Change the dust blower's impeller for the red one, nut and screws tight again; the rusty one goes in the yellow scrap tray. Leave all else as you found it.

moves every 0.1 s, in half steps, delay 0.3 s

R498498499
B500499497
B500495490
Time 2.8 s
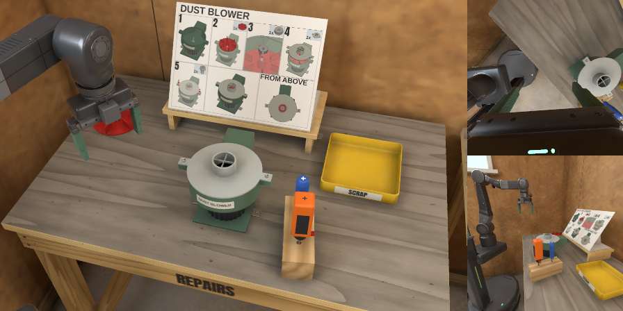C545 R434670430500600500579500561110e376597360

B501491480
B501486470
B501482461
B501478452
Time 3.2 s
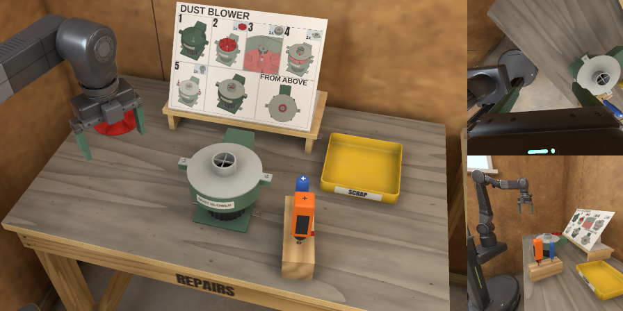C545 R437669430500600500580500560110e377597360

B501475444
B501472437
R498500499 B501469432
B501467427
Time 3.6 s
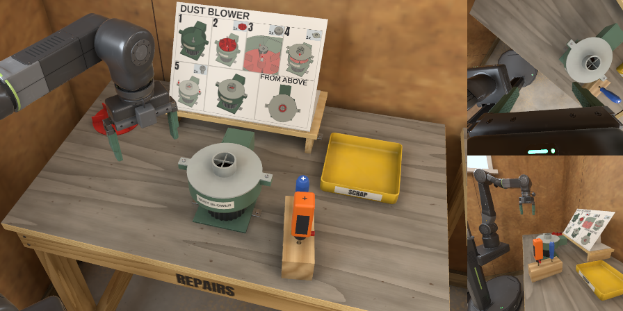C545 R455669427500600500587500549110e386597365

B500465424
B500464422
B501464421
B501465421
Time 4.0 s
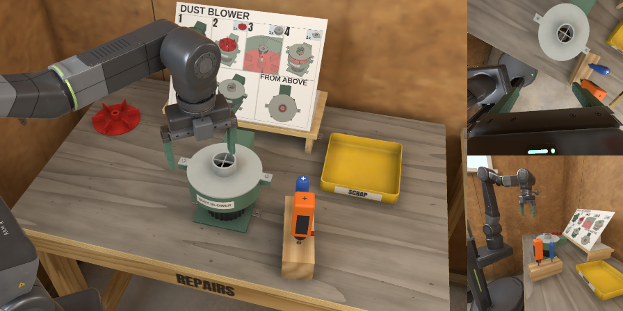C545 R484670417500600500596500529110e402597371

B500466423
B500467427
B501469431
B501471437
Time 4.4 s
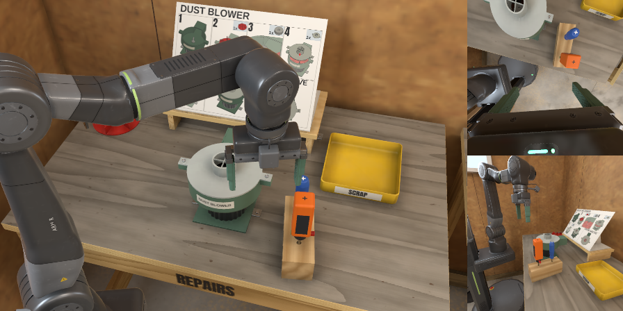C545 R514670399500600500600500505110e423597374

B501474444
B501478451
B501482460
B501486469
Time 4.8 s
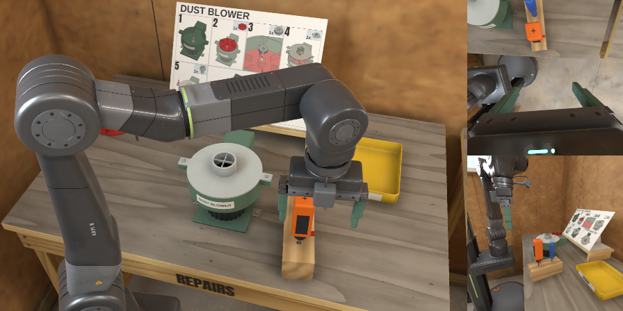C545 R534670377500600500599500484110e441597371

B501491479
B500495489
hold
hold
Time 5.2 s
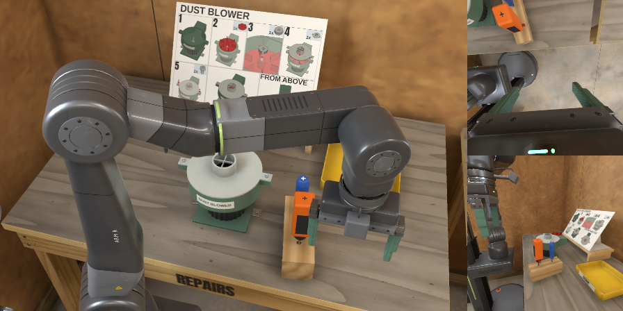C545 R544669364500600500596500473110e452597368

hold
hold
hold
R495502509500506500460
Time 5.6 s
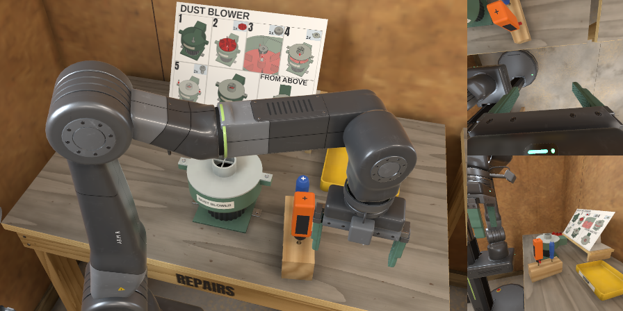C545 R544669363500600500596500472110e453597368

R489504519500516500460
R486508533500524500460
R482512540500532500500
R481514544500536500500
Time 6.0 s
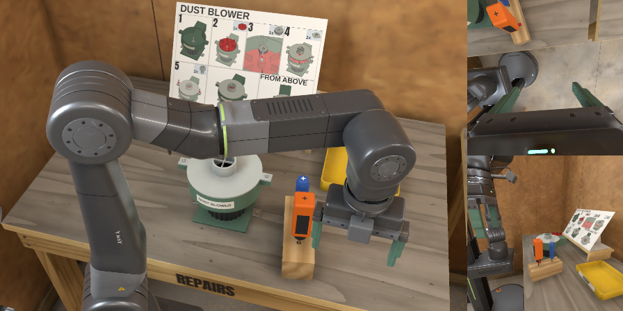C545 R544670364500600500595500469110e453597368

R480514546500536500500
R482514547501536498500
R482514547501538498467
R480512546500538500500
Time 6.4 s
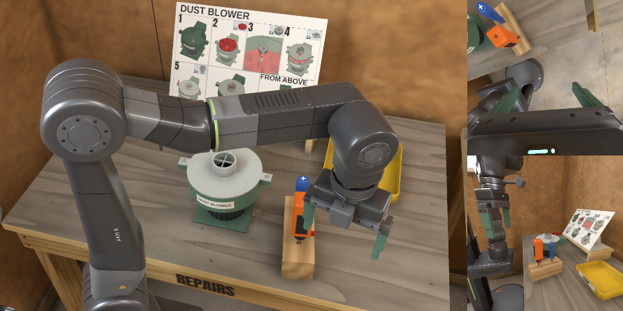C545 R541673373500600500584500446110e451597369

R481514544500538500500
R483514546502538501500
R482514547502536501500
R482514547500536500500
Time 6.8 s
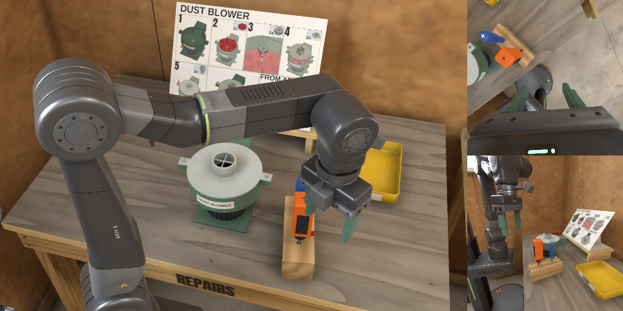C545 R537676383500600499565500424070e448596369

R480514546501538498500
R481514544501538498500
R481514544500536500500
R483514546502536501500
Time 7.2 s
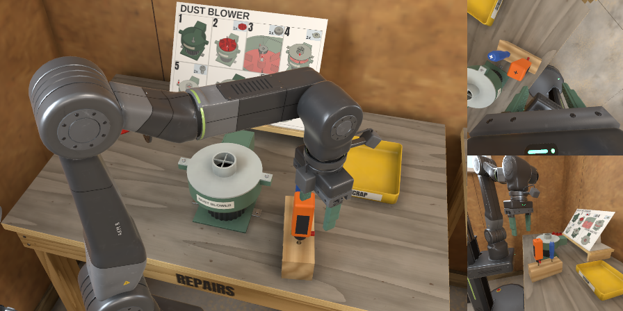C545 R534679393500600500541500409068e448596370

R483514546502538501500
R481514544500536500500
R481512541500534500500
R486508533501526498500
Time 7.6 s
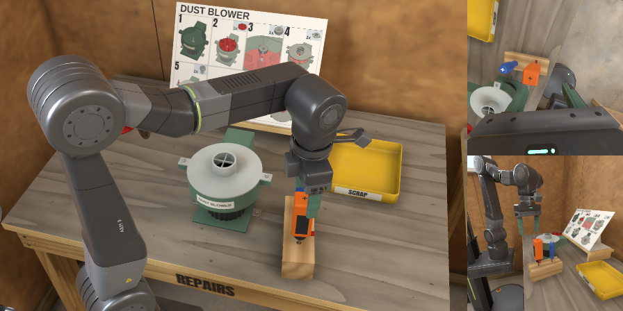C545 R530683403500600500514500401068e448596371

R491506521501516498500
R495502509502508501500
hold
R500500500500500500500
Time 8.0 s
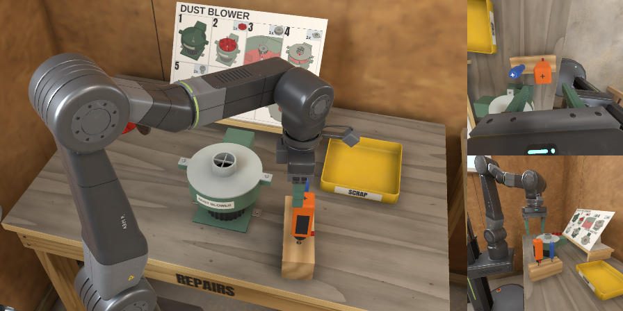C545 R527685411500600500491500400068e448597372

R497500500
hold
hold
hold
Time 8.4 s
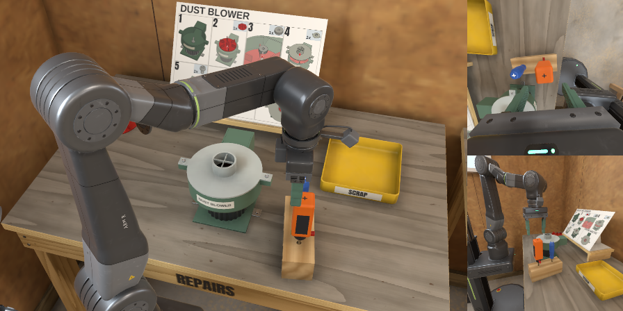C545 R527686412500600500489500401068e449597373

hold
R510510498
R521520497
R523522498502500501500
R514518499
R507522498
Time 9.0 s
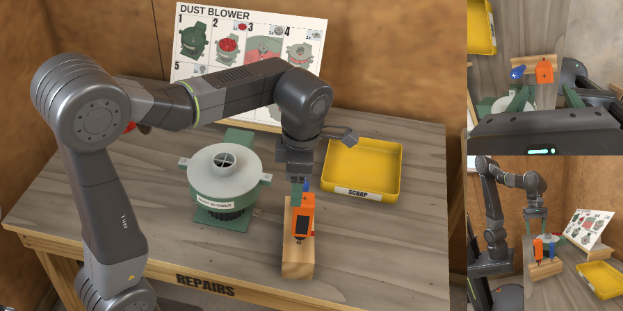C545 R527686412500600500489500401068e449597373

R503532500
R500542500
R500548500
R498552499
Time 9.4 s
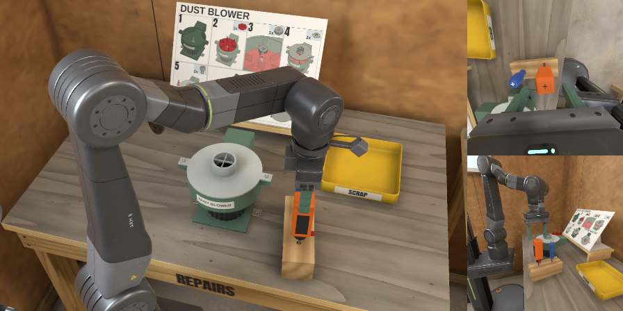C545 R531691411499600501489500401068e454597376

R498552499
R497544500
R497536500
R500518500
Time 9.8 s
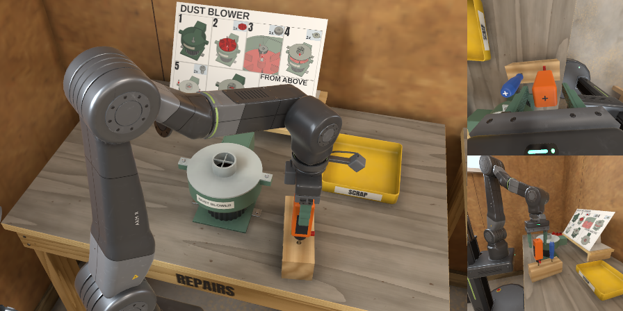C545 R531702411499600500489500401068e458598379

R498504499
hold
R497500500500500500460
R499500502500500500460
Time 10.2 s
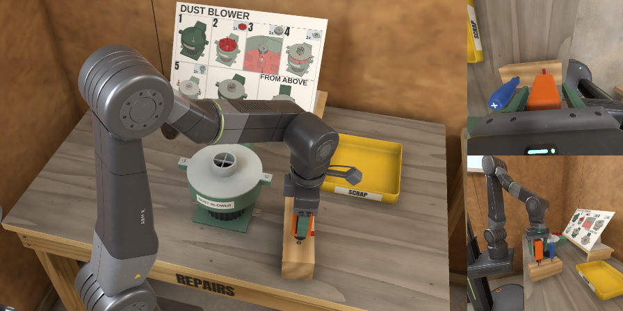C545 R532710411499600500489500401068e461599381

R499498502500500500460
R498498499
R498500499500500500460
R498500499500500500490
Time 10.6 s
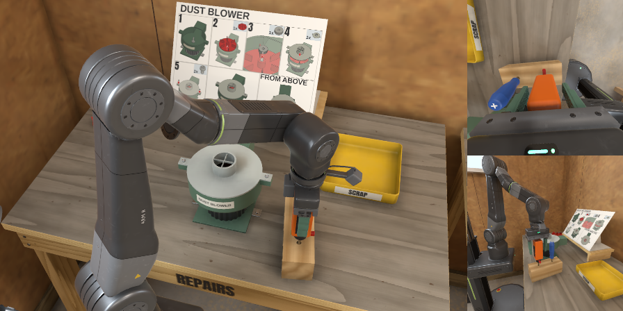C545 R532710411499600500489500401064e461599381

R498500499498500499490
R498500499498500499490
hold
hold
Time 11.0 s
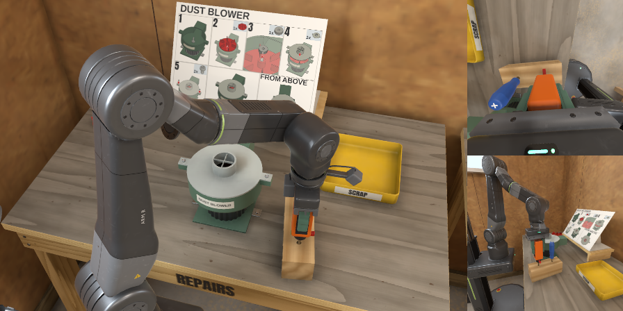C545 R532710411499600501489500401042e461599381

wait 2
R498480499
R498458499
R497438500
R497428500500498500500
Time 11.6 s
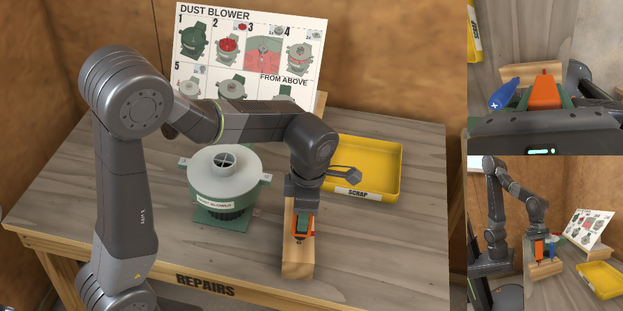C545 R531710411499600500489500401042e461599381

R497434500500492500500
R499446502500484500500
R498462506500474500500
R495474509500466500500
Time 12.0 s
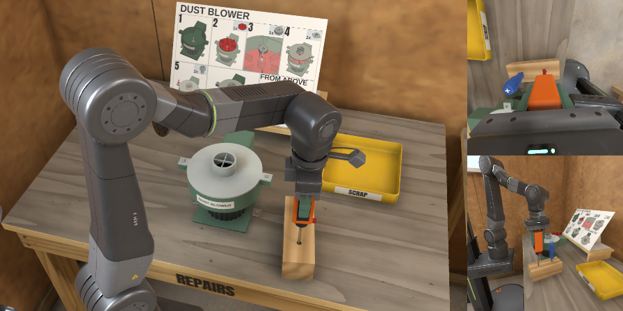C545 R531696411499600500490500400042e456598378

R490490515500464500500
R487504518501464498500
R486510520500464500500
R488510521500464500500
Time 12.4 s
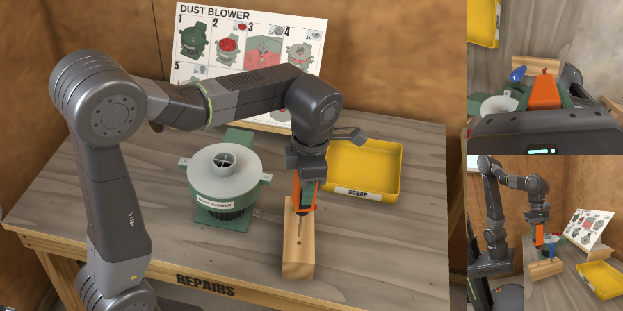C545 R531689413499600500512500401042e453597376

R488512521500464500500
R487512518500462500500
R486510517500462500500
R486510517501464498500
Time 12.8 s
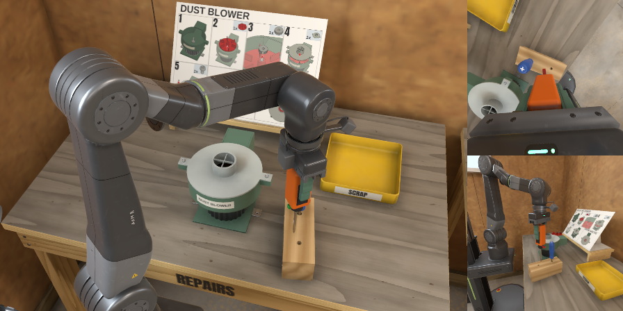C545 R528692417500600500539500408042e453597377

R487512518503464500500
R489520522503464503500
R492526525505464504500
R494534526505462504500
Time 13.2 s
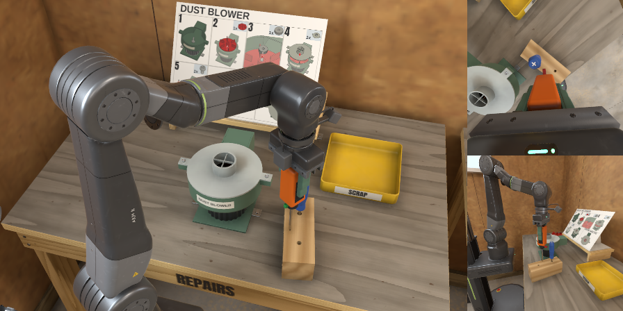C545 R526694421501600499563498423042e453598378

R497542529509462505500
R499548533512464505500
R499554533513464506500
R495558527513466506500
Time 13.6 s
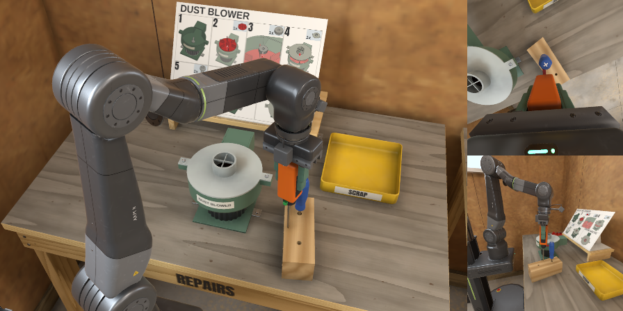C545 R525694424502600495583496444042e455598381

R503502503500500500500
hold
hold
hold
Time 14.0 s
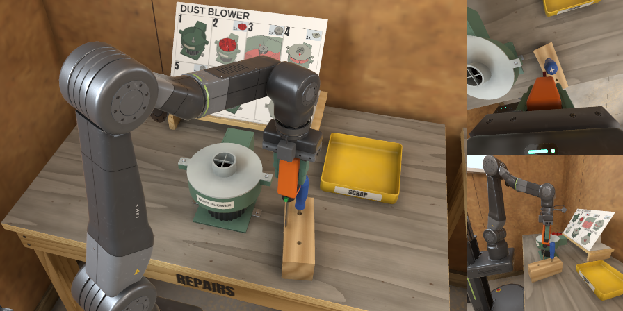C545 R526695428501600494591497458042e456599383

hold
R498500499
hold
hold
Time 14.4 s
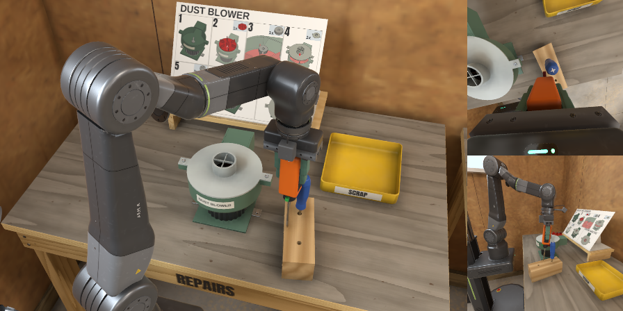C545 R526695428502600494591496459042e456599383

hold
hold
hold
hold
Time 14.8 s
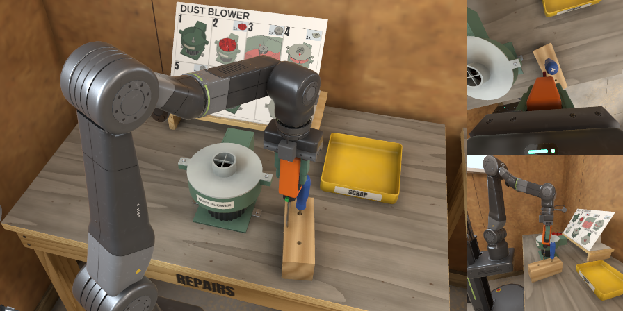C545 R526695428502600494591496458042e456599383

hold
R496490502503496500500
R492482504507492501500
R479482506511490499500
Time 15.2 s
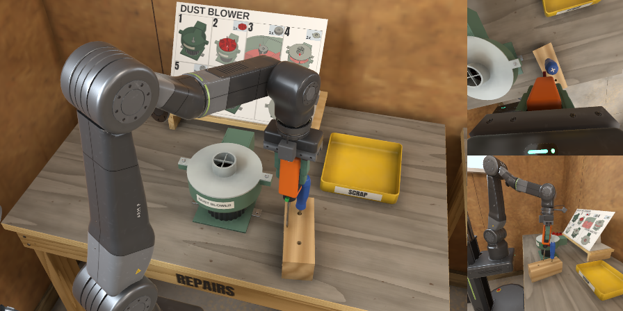C545 R526695428502600494591496458042e456599383

R468488510513488497500
R456498513514486499500
R453512516513486500500
R463532511507490501500
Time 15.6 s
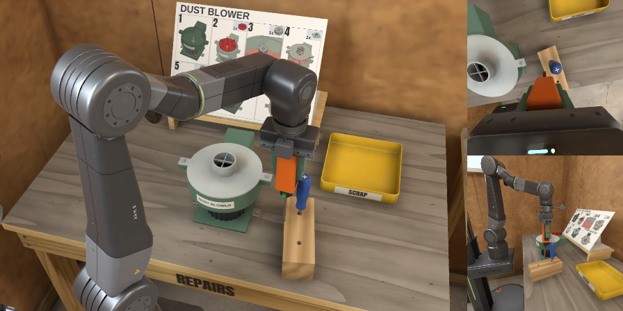C545 R523692429503600501593498464042e453598380

R476544506
R487544503
R492534501
R493516499
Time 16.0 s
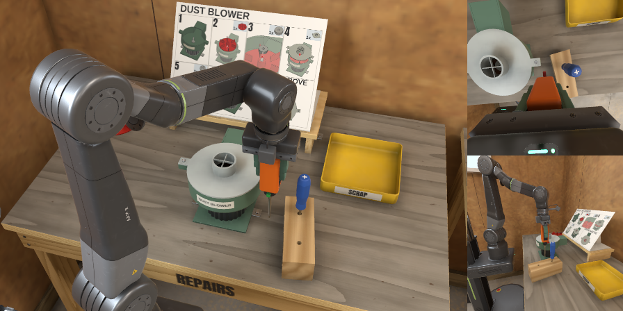C545 R515697432502600508596500472042e448597376

R496502499
hold
hold
hold
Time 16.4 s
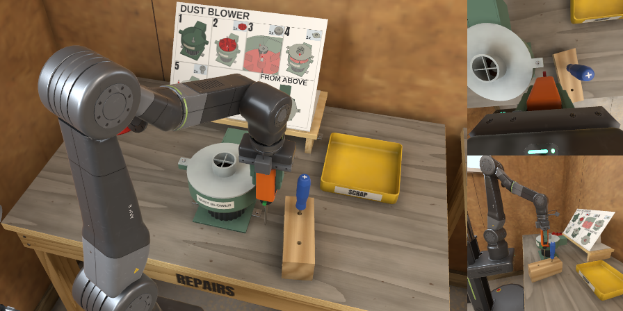C545 R513704432502600508596500472042e450597379

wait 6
R497498497
hold
R498496499
hold
hold
hold
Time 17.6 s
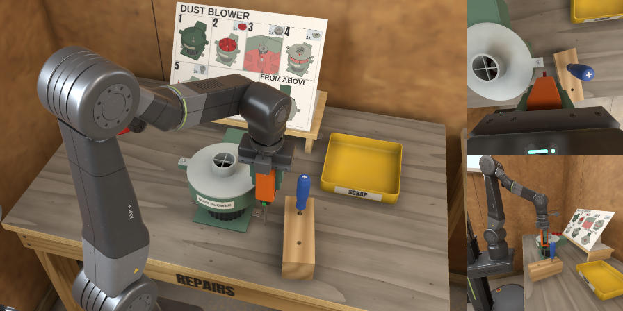C545 R513704432502600508596500472042e450597378

R496496507
R494496516
R495496519501498498500
R497498516
R501498514502500501500
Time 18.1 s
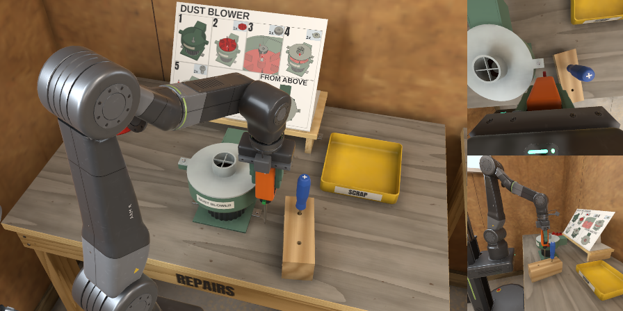C545 R513703433502600508596500472042e450597379

R503496513
hold
hold
R498498499
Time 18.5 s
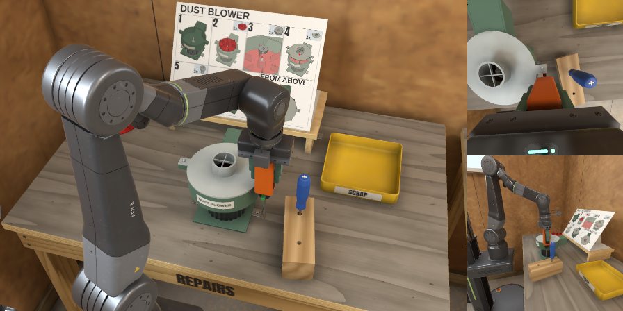C545 R513703437502600508596501472042e451598381

hold
R498496499
R498486493
R497474487
R496452489
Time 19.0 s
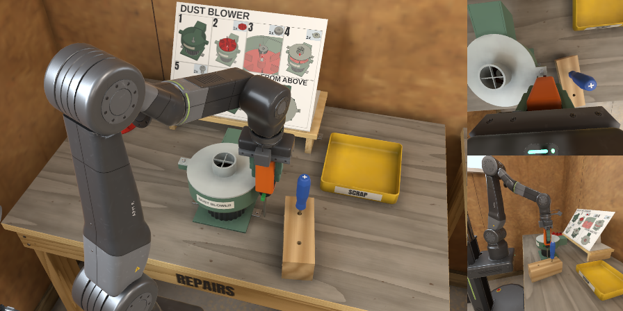C545 R513703438502600509596501472042e451598381

R497432495
R498416499
R499408502
R499404504
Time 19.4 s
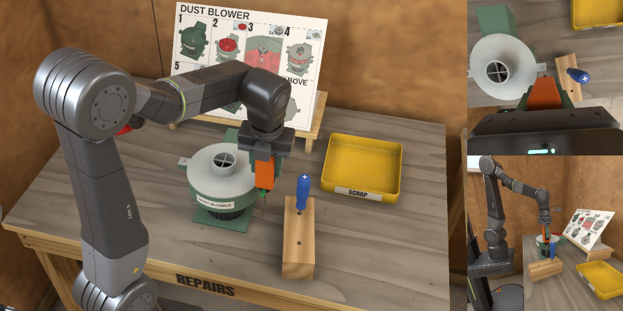C545 R513696436502600509596500472042e449597378

R501410511
R505438535
R505470556
R504500548
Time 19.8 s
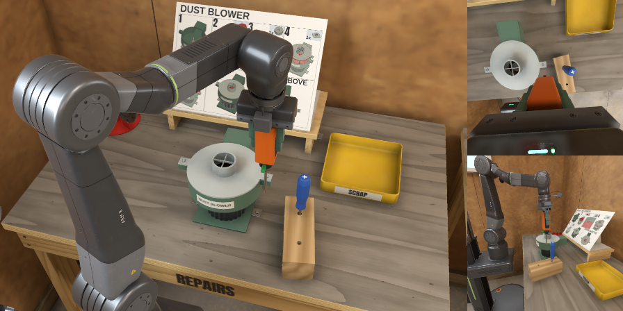C545 R513676437502600509596500472042e444596372

R502518523
R501514506
hold
hold
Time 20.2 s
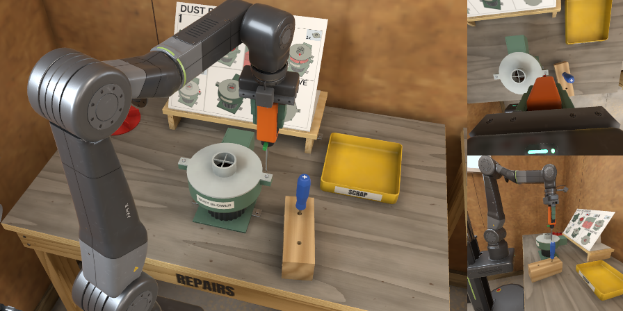C545 R514671446502600508596500472042e447597377

hold
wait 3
R497504497
R498510496
R498510496
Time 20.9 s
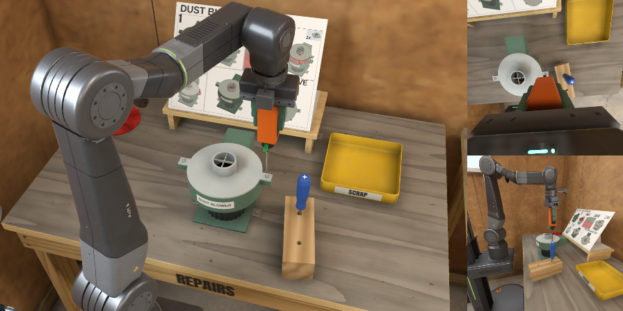C545 R515673446502600509596500472042e448597378

R498510499
R497512500
R498516499
hold
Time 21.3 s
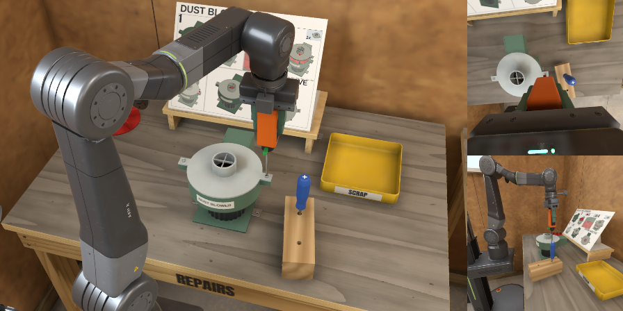C545 R514675446502600509596501472042e448597378

hold
hold
hold
hold
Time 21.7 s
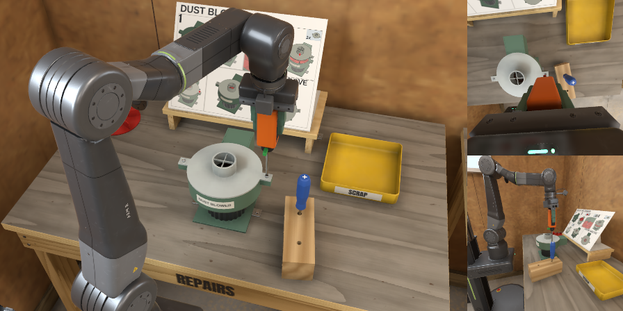C545 R514675446502600510596500472042e448597378

hold
hold
hold
hold
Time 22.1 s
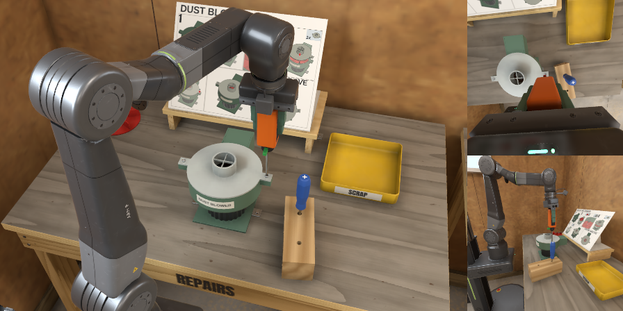C545 R514675446502600510596500472042e448597378

hold
R499518502
hold
hold
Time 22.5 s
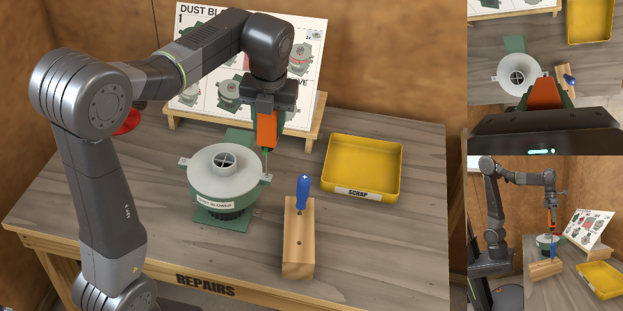C545 R514675446502600510596500472042e448597378

hold
hold
R500518500
hold
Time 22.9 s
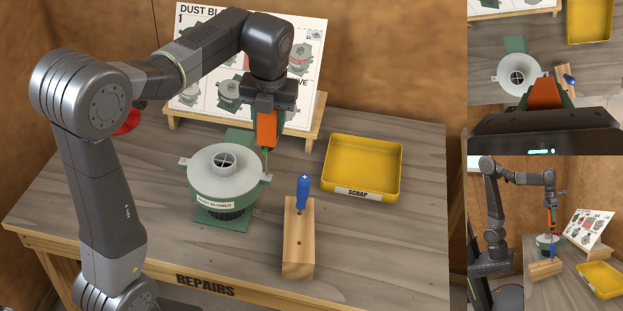C545 R514675446502600509596500472042e448597378

hold
hold
hold
hold
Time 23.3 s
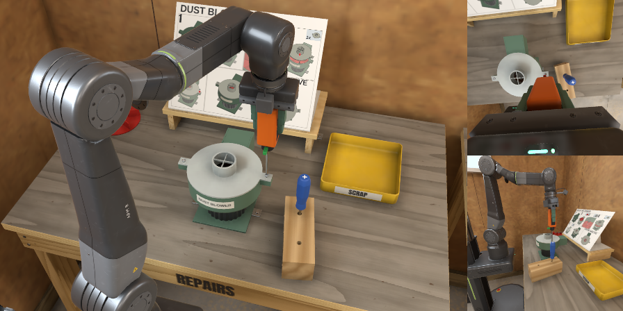C545 R514674446502600510596501472042e448597378

R499520502
hold
hold
hold
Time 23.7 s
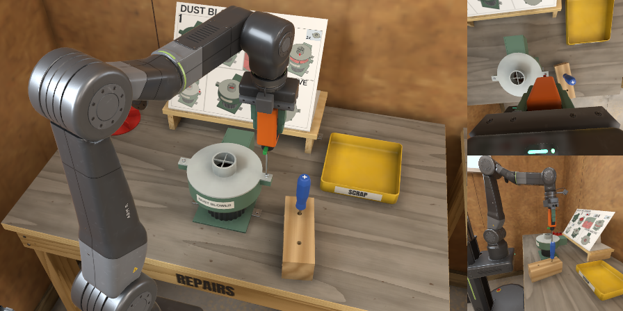C545 R514674446502600510596501472042e448597378

R500518500
hold
hold
hold
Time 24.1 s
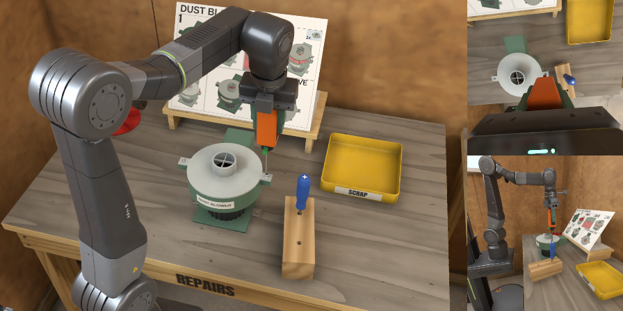C545 R514674446502600509596500472042e448597378

hold
hold
hold
R500502500
